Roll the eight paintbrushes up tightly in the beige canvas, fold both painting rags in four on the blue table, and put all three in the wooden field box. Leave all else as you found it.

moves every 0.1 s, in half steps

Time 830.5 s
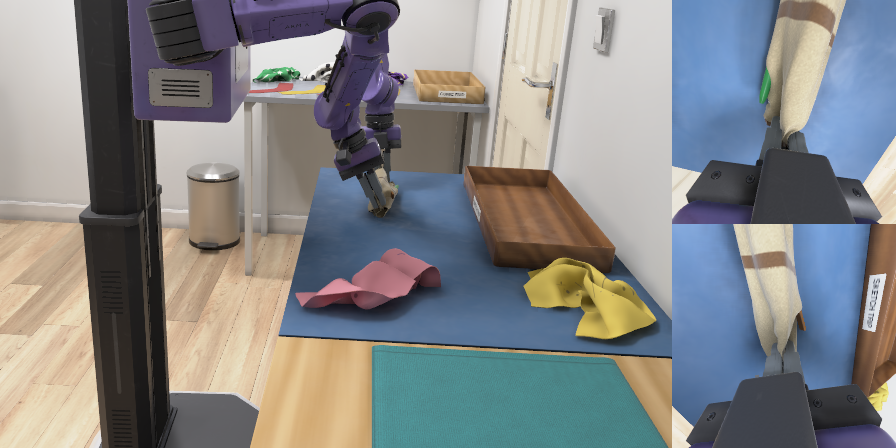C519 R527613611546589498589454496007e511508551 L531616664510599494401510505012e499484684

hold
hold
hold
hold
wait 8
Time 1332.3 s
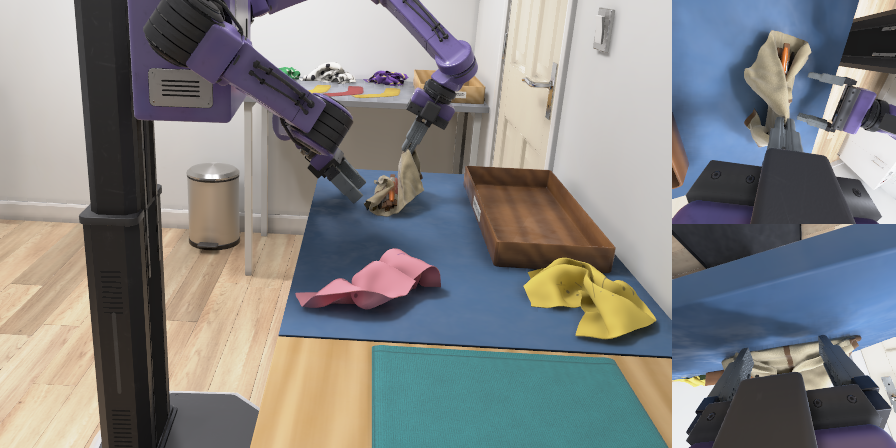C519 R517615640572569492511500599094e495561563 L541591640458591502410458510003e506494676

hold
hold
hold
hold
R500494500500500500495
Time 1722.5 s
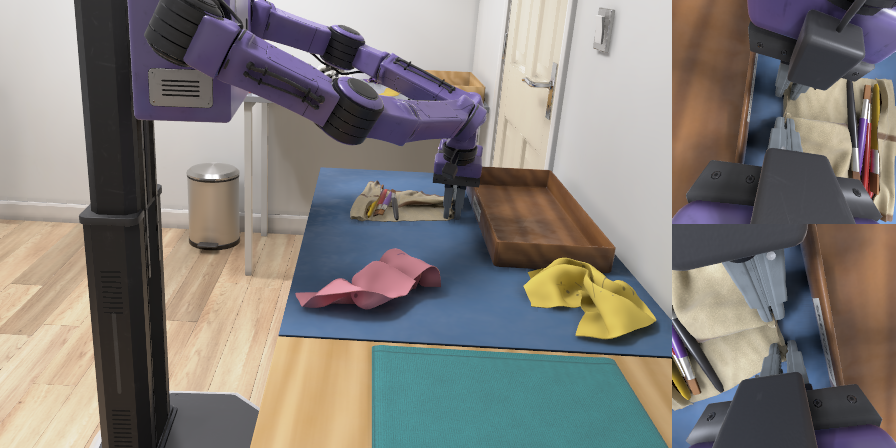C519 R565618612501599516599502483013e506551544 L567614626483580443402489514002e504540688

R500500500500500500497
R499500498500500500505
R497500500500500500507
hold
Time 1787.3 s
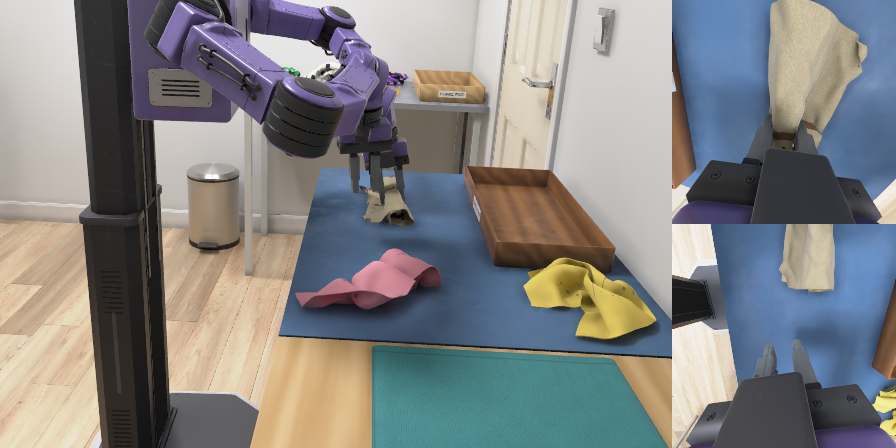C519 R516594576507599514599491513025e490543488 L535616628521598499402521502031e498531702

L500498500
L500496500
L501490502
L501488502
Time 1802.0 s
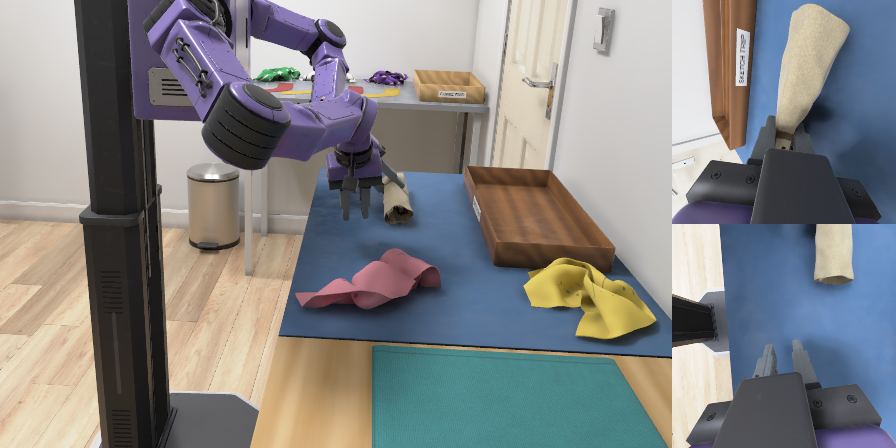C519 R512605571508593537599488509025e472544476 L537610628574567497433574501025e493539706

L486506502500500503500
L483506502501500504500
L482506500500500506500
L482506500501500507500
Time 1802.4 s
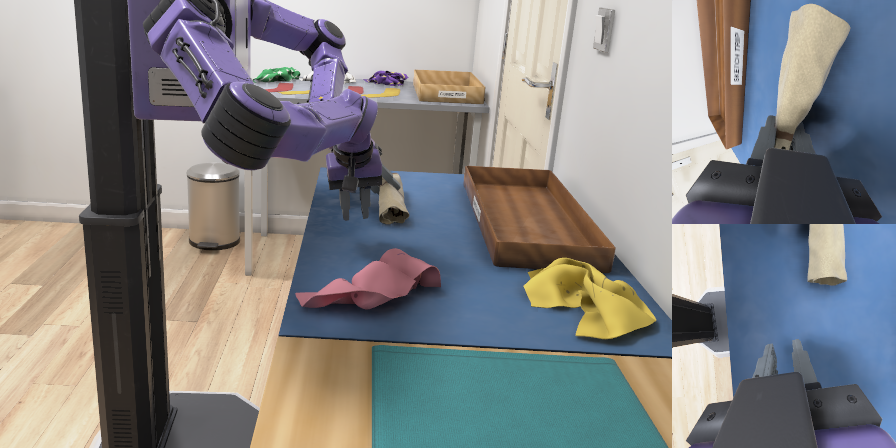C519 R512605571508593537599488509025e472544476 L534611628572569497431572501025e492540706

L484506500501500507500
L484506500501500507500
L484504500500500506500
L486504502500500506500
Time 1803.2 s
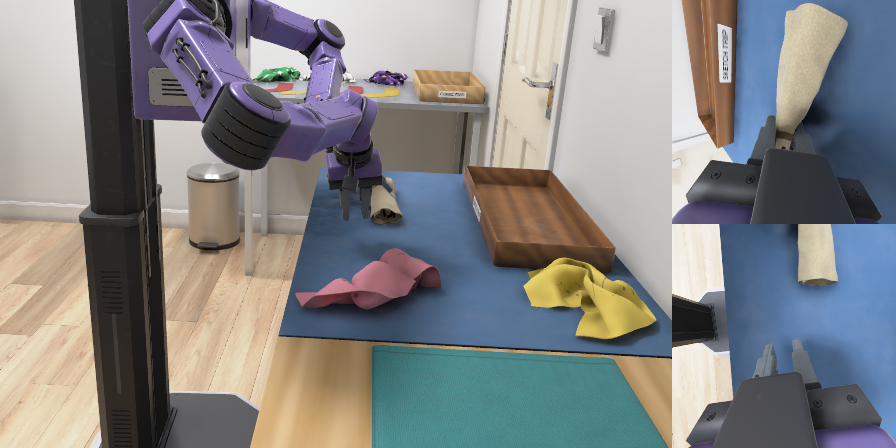C519 R512605571508593537599488509025e472544476 L530613628568573497427568501025e492540707

L500500500
hold
hold
hold
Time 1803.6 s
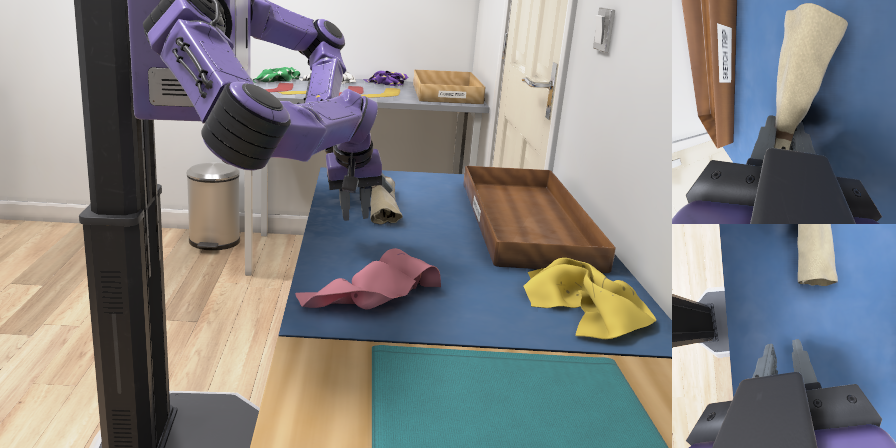C519 R512605571508593537599488509025e472544476 L530613628568573497427568501025e492540707

hold
hold
hold
hold
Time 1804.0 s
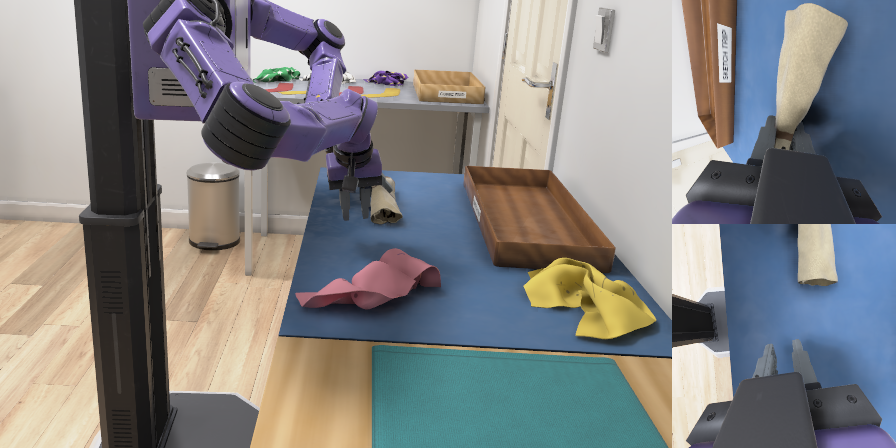C519 R512605571508593537599488509025e472544476 L530613628568573497427568501025e492540707

hold
hold
hold
hold
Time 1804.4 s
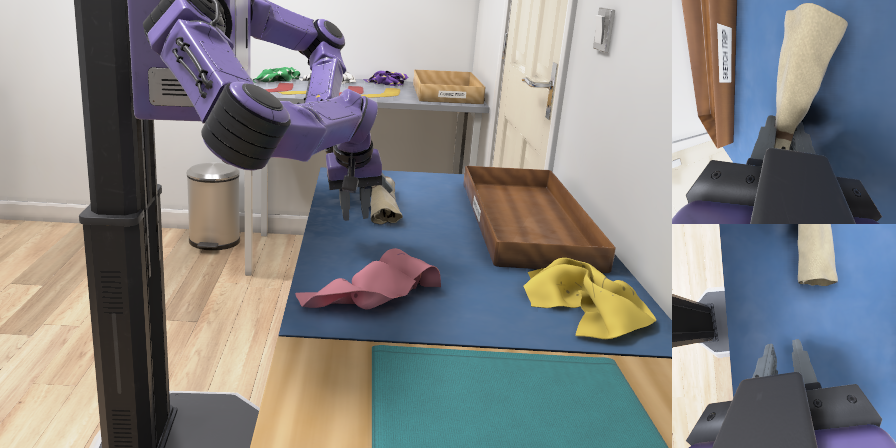C519 R512605571508593537599488509025e472544476 L530613628568573497427568501025e492540707

hold
hold
hold
hold
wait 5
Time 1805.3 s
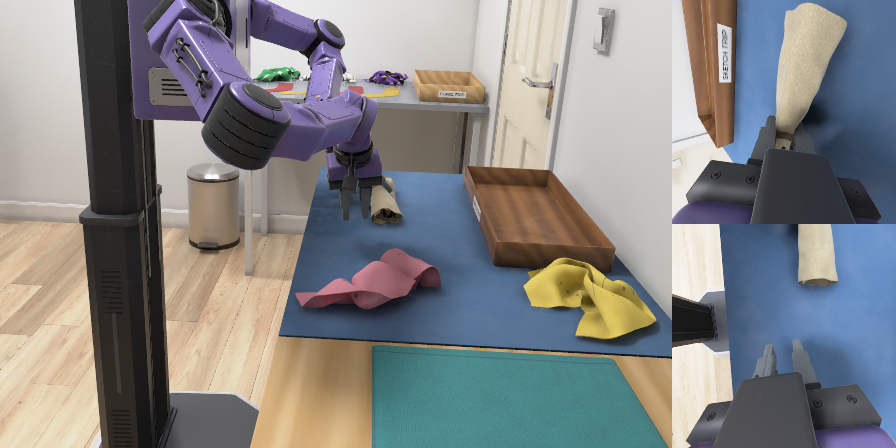C519 R512605571508593537599488509025e472544476 L530613628568573497427568501025e492540707

hold
hold
hold
hold
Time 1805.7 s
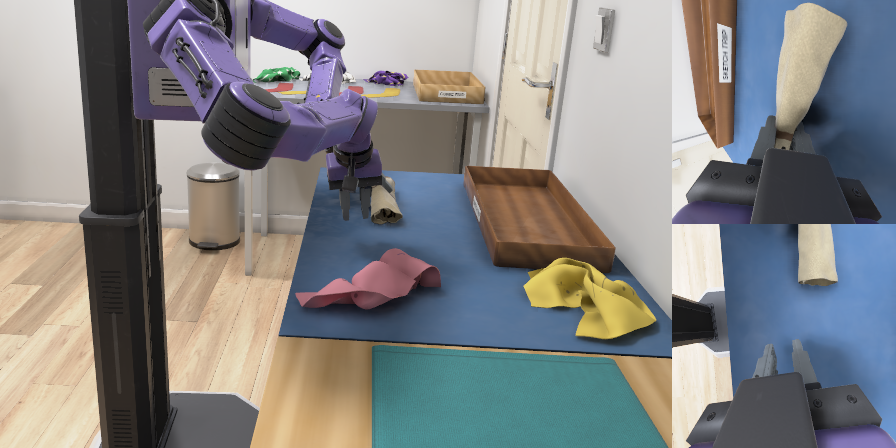C519 R512605571508593537599488509025e472544476 L530613628568573497427568501025e492540707

hold
hold
hold
hold
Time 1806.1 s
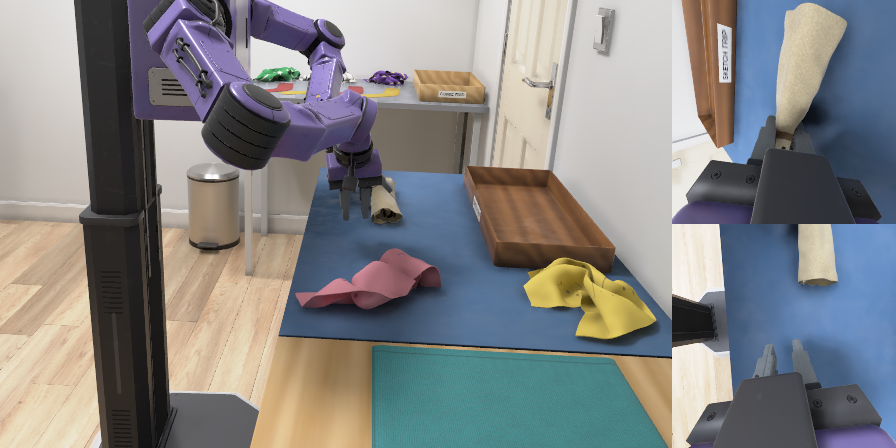C519 R512605571508593537599488509025e472544476 L530613628568573497427568501025e492540707

hold
hold
hold
hold
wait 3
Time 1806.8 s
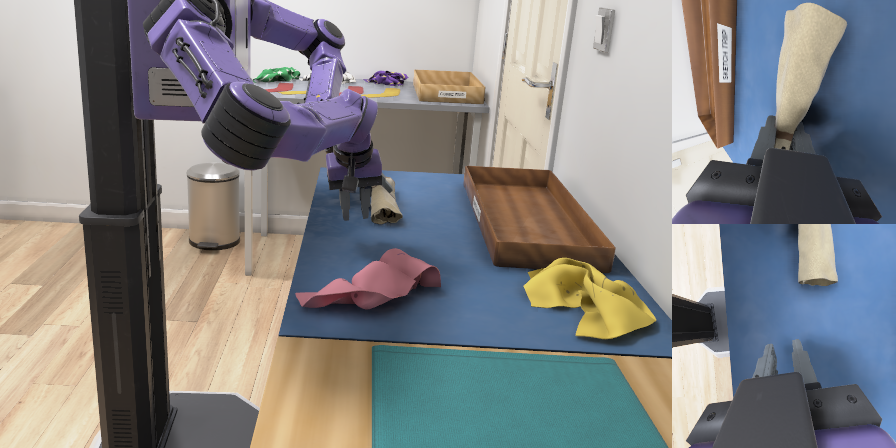C519 R512605571508593537599488509025e472544476 L530613628568573497427568501025e492540707

hold
hold
hold
hold
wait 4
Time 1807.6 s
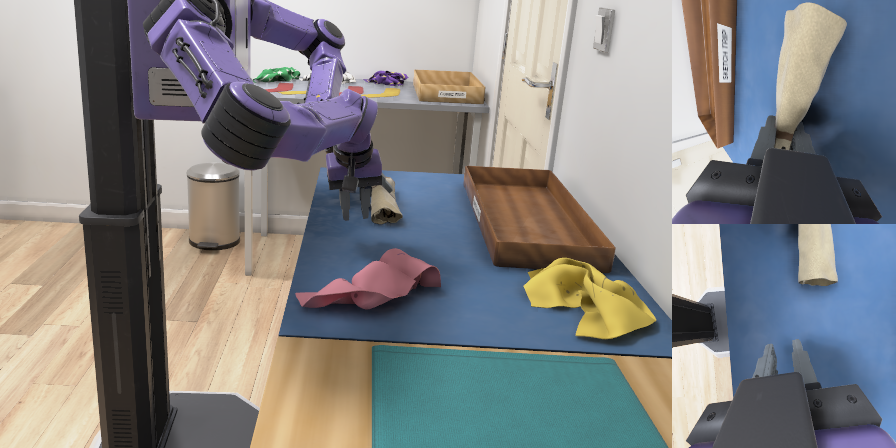C519 R512605571508593537599488509025e472544476 L530613628568573497427568501025e492540707

hold
hold
hold
hold
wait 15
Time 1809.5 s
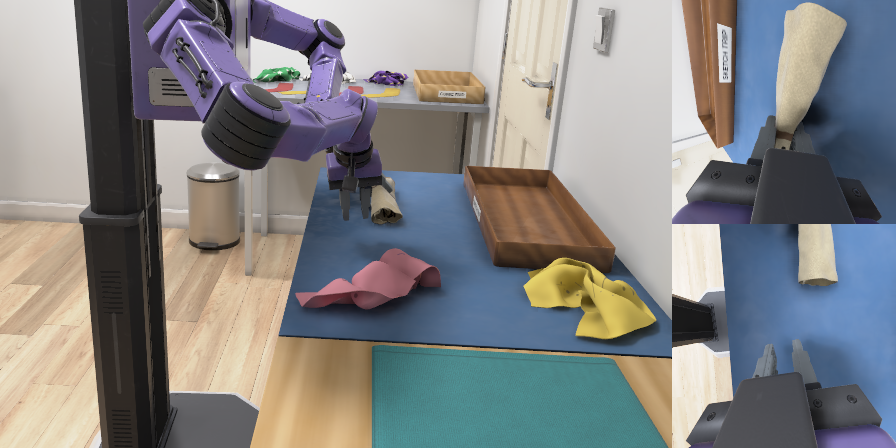C519 R512605571508593537599488509025e472544476 L530613628568573497427568501025e492540707

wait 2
L498502501500500503505
L497506500501500504500
L496508501501500507500
L494512500501500507510
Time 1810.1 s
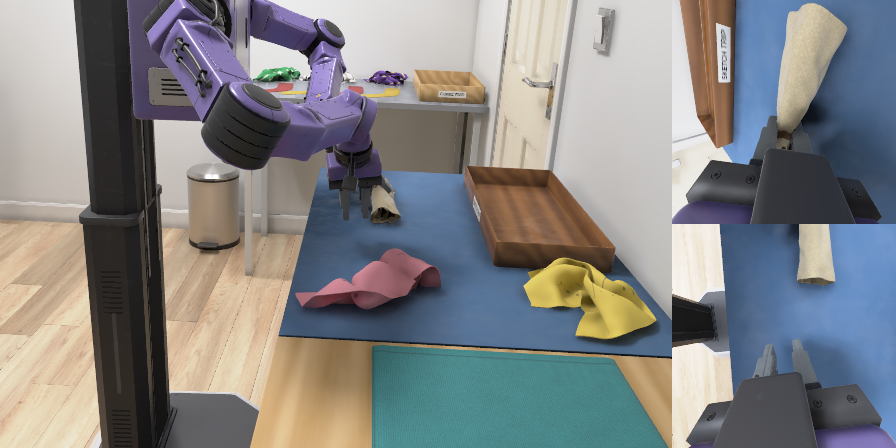C519 R512605571508592537599488509025e472544476 L530613628568574497426568501022e492539707

L497508500500500506510
L500504500501500504514
L503494500500500503500
L503492500500500506512
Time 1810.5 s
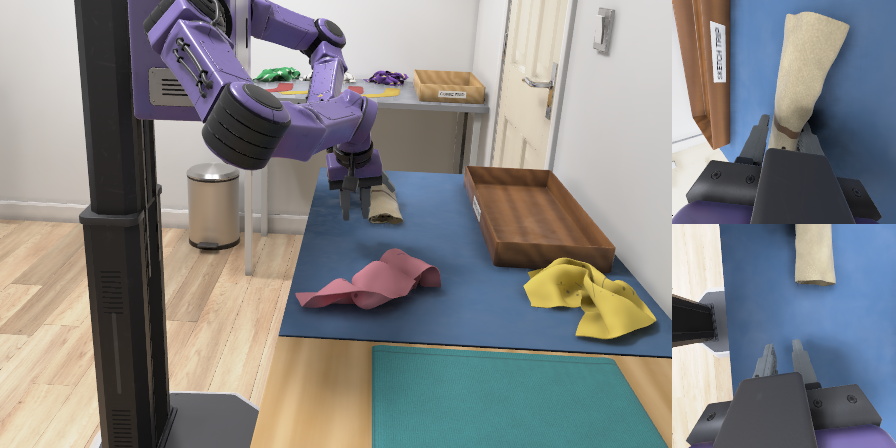C519 R512605571508593537599488509025e472544476 L530614628566575497425566502042e492539707

L503490500499500508500e497494505
L497492500499500511508
L496490501501500513500
L490490501502500514506
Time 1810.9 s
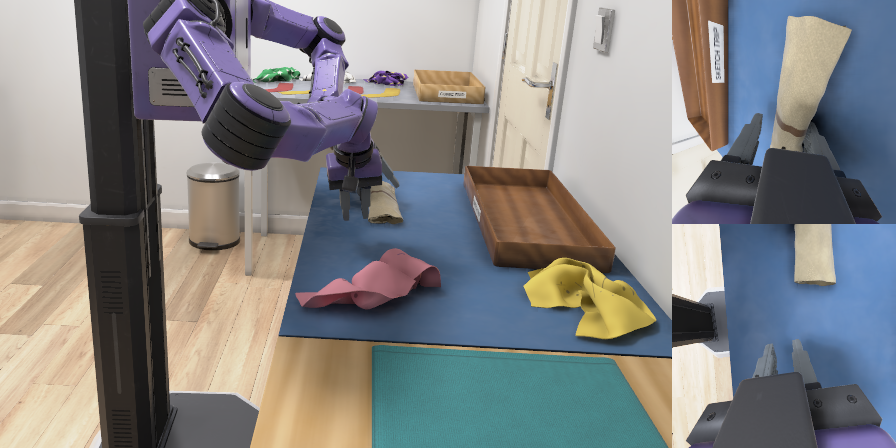C519 R512605571508592537599488509025e472544476 L530612628562578497422562502060e492538708

L490486501502500517500
L487482501501500523500
L490476501501500526500
L490470501501500528500
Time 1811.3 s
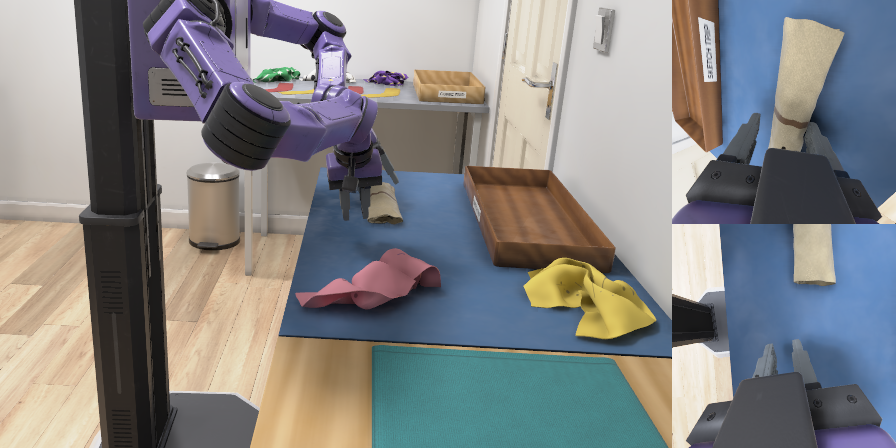C519 R512605571508592537599488509025e472544476 L528610628551586498414551502066e493534708

L494460500502500530500
L497452500502500533496
L500446500502500536500e507462499
L503444500503500537496
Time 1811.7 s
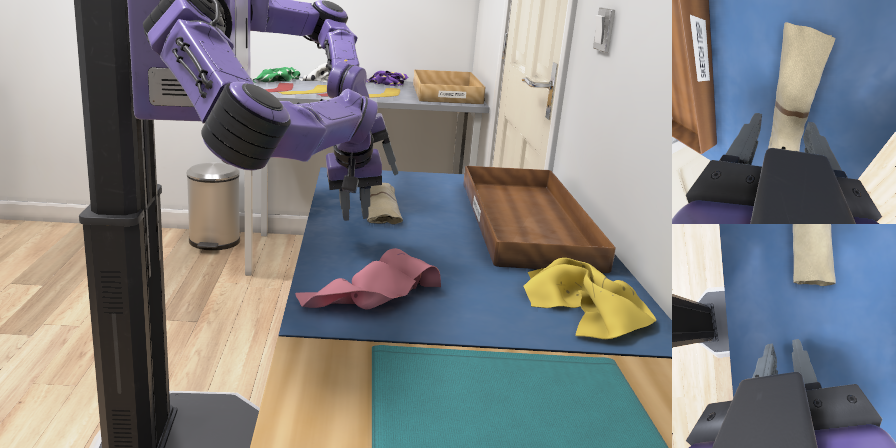C519 R512605571508593537599488508025e472544476 L527603628537593498407537502062e494527709

L506446500503500537500
L507450499500500534496
L506464498500500524500
L503482497501500513496
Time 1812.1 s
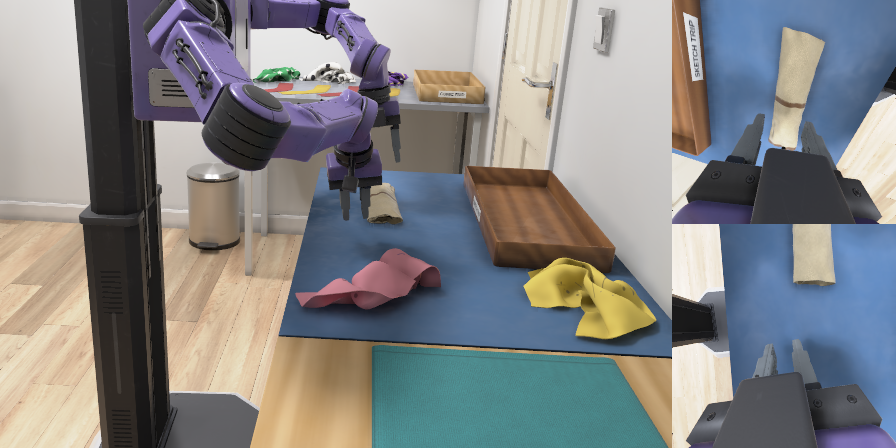C519 R512605571508592537599488508025e472544476 L528594628516599499401516503054e495522707

L500494500
hold
hold
L500500500
R500496500 L500500497
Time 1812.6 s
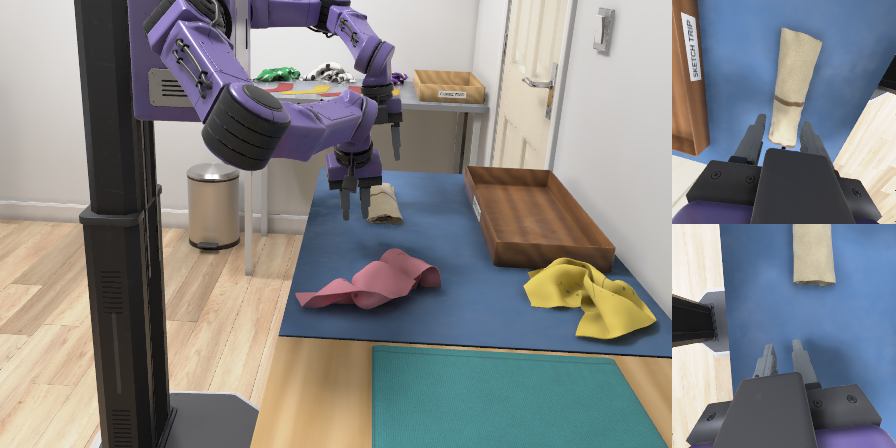C519 R512605571508593537599488509025e472544476 L528593628514599499401514503050e496521707

R500490500497500500500 L499498493498500501500
R500478497493502501500 L497494484497500503497
R499464490490504504500 L495490473493500504500
R500454482486506505500e513482499 L491488463491502505496
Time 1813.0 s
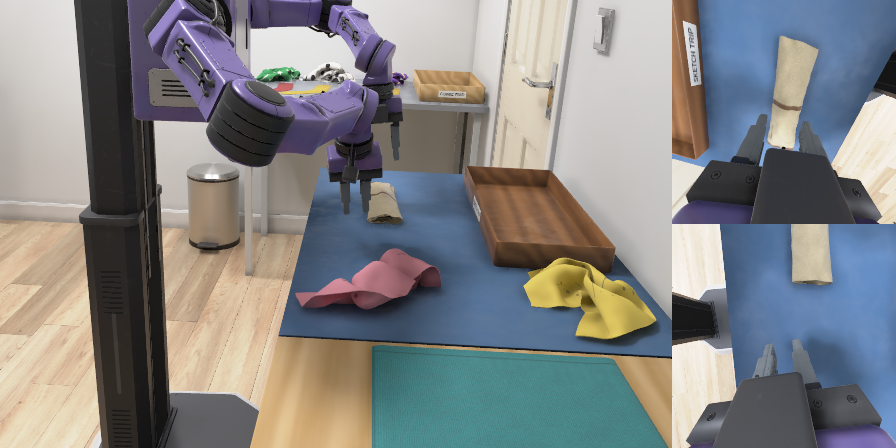C519 R512602571508594534599489508025e473543476 L528592626513599498401513503047e497521706

R498448470483506504500e507478496 L490486455491502505500e515504481
R498446462483506504500e502474493 L489484451490502506500e517504480
R499446453483504504500e498468489 L489484448490500506500e516504476
R499450448483506504500e494466487 L491482450490500506495e516500478
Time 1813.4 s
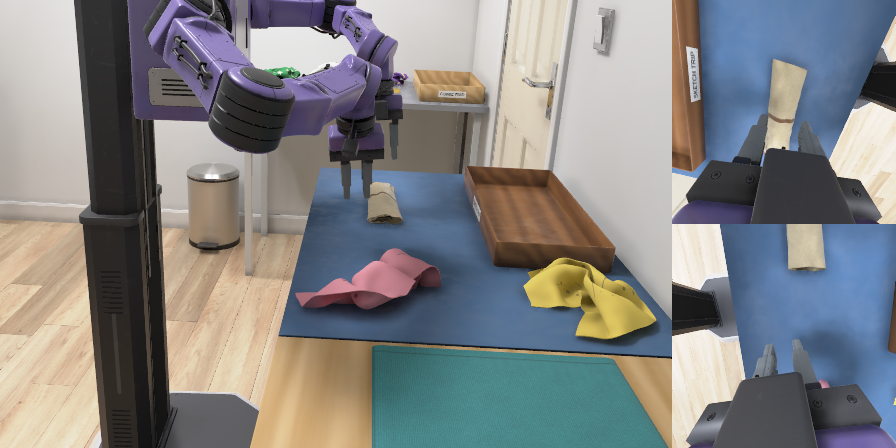C519 R512593565506597525600492505025e474539475 L526590618510599492401510503045e499521702

R500454445483506504500e490466485 L491482450490502506500e516500476
R498456443483506504503e486466483 L491482450490502506500e517500477
R498458440483504504500e483470486 L489482448488502505500e517502477
R499462438483506504500 L488484450488502505496
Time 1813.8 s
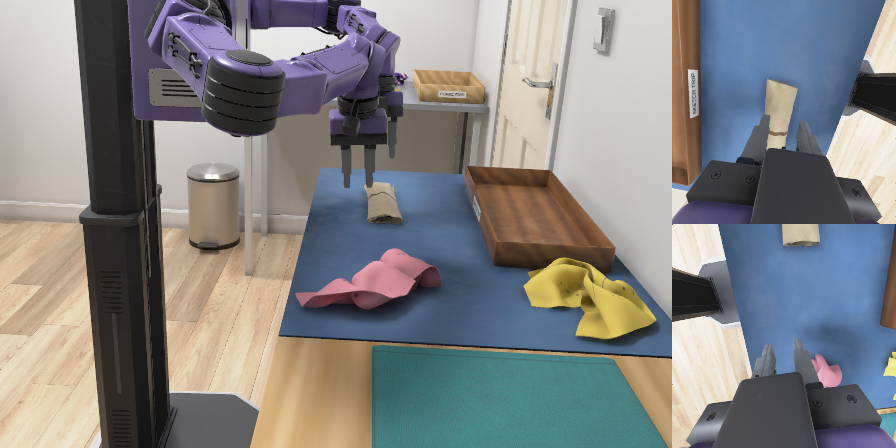C519 R512585554505599514600495503028e471533472 L524587608506599485400506503036e502521698

R499464438484506506500 L488482450488502505500
R499466435481506506500 L489484451490502506497
R499466435478506506500 L491482450490500506500
R498472443477506507500 L489484451490500506500e513506473
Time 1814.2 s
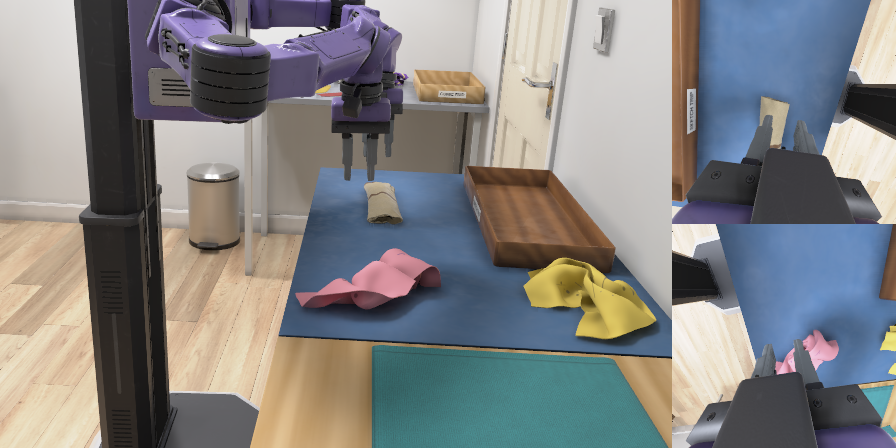C519 R512580545503600505600497500028e468528470 L523584601502598480400503504033e505521694

R500478455478508506500 L492484454490500506500
R501486470481506506500 L491488463491502505500
R501492483486504505500 L495490473493502504500
R499498493 L496494483496502501497
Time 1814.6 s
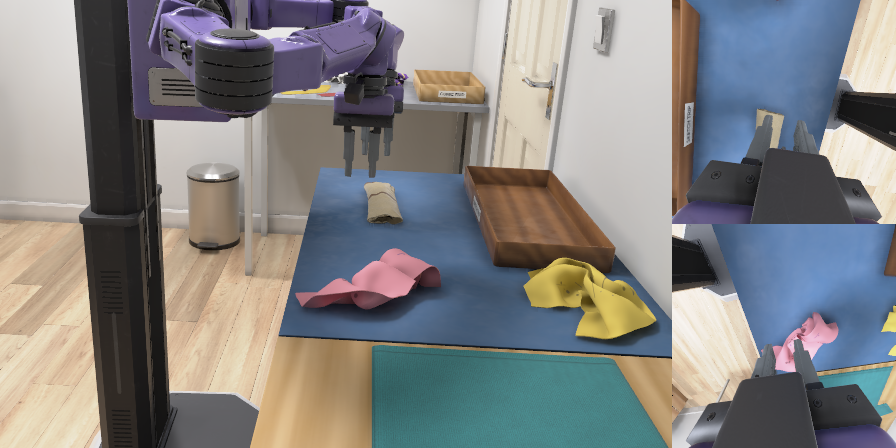C519 R512577538499600493600500496028e469526470 L522582594499597475400500505033e506521690

R500500497496502501500
hold
hold
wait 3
R496502498501500502500
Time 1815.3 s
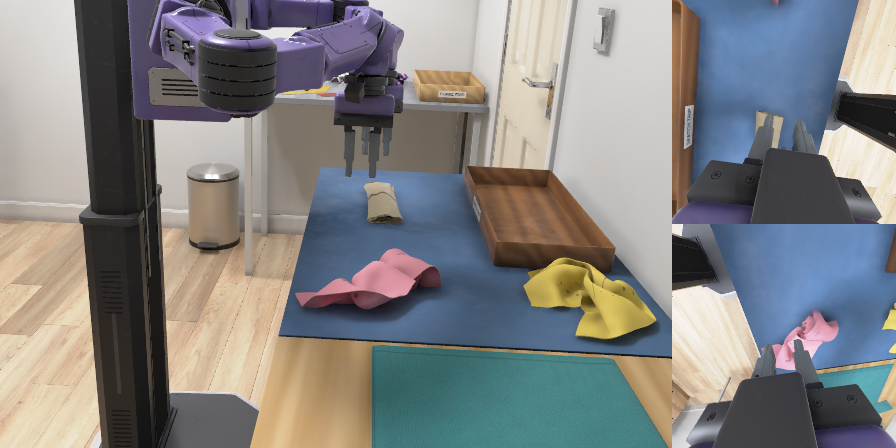C519 R512577538499600492600500495028e470526470 L521581593499597474400500505030e507521689

R492506494501500504500
R484516482502500506500
R477526470504500507500
R470534460504500507500
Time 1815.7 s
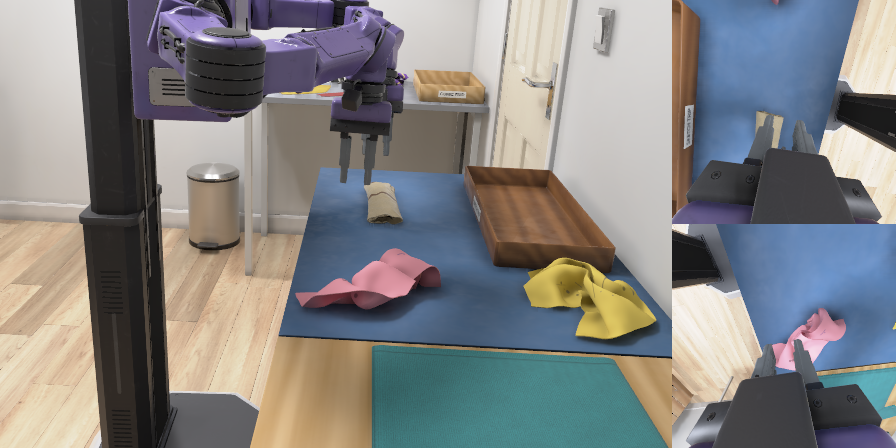C519 R509580535496600493600504496028e466526469 L521581593499597474400500505030e507521690

R466538455504500507500
R465540454504500507500
R462542453
R463544455504500505500
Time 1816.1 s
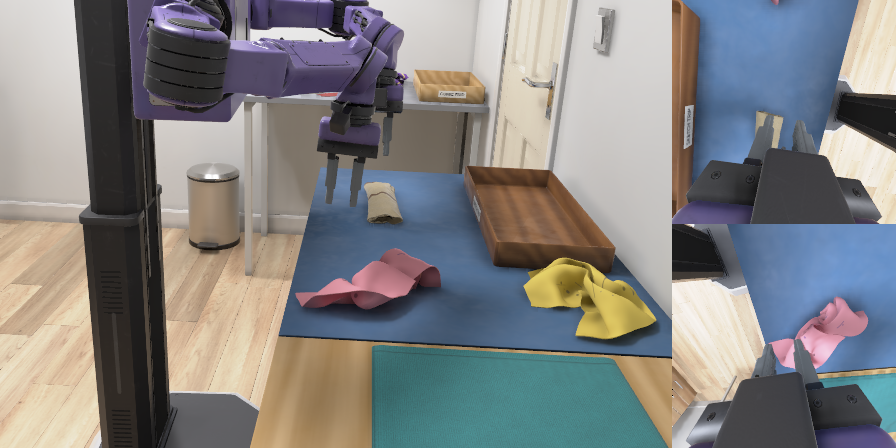C519 R503587527492600495600508496028e456524466 L521581593499597474400500505030e507521690

R463544455504500505500
R465544456502500506500 L500500500
R466544455502500506500
R466548458502502506500
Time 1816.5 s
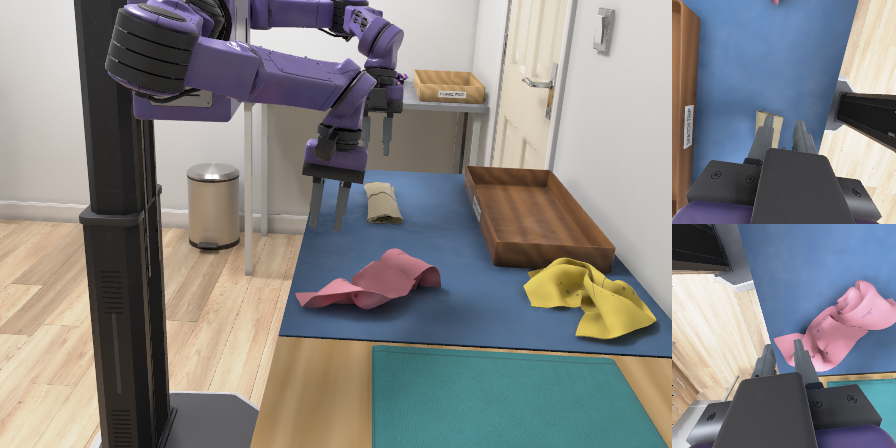C519 R498594519489599497599511496028e446520464 L521581593499597474400500505030e507521690

R468550457
R467550459504500505500
R470552460502500506500
R474552467504500507500
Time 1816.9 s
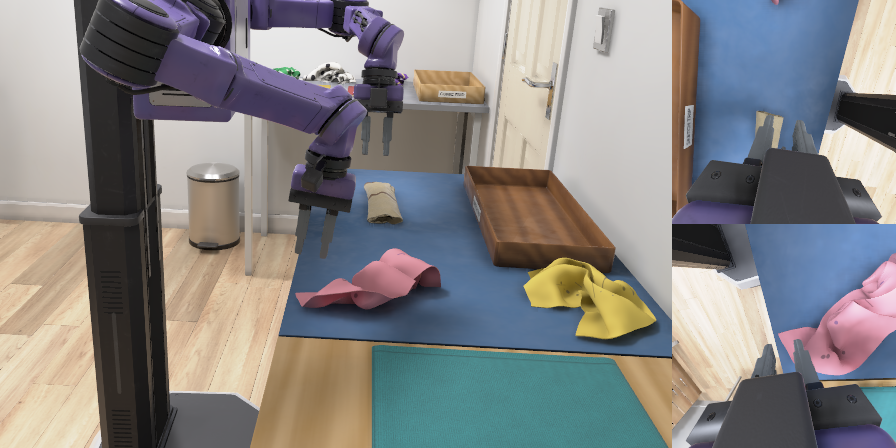C519 R492603512485599499599515496028e440517464 L521581593499597474400501505030e507521689

R479550473
R487540482504500505500
R492528491503500503500
R495516497
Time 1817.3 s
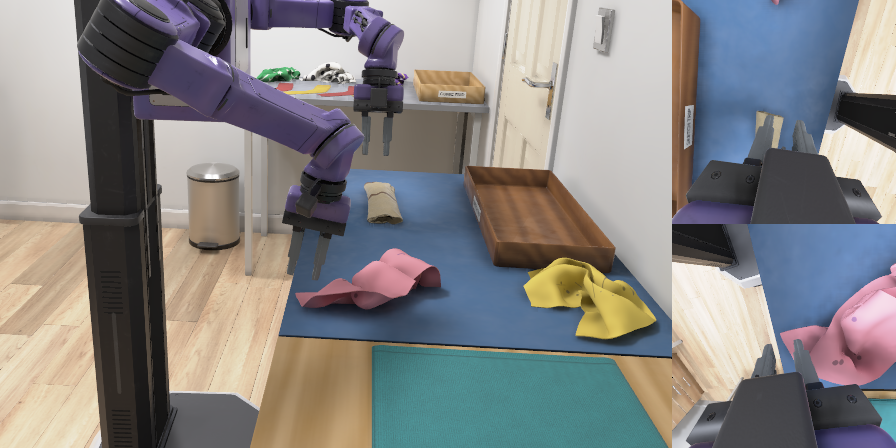C519 R490609509483598501598517496028e439518464 L521581593499597474400500505030e507521689

hold
hold
hold
R501504502500498497500
R501508502499496496500
